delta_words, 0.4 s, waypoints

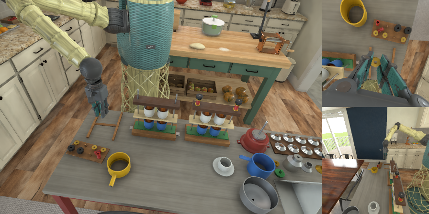R -241 629 662, 4 100 -2, -95 5 31, 21. Camera 1674, 5 66 75, 100 -7 0

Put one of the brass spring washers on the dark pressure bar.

R right 107 up 103 away 75 tipright 3 close 5
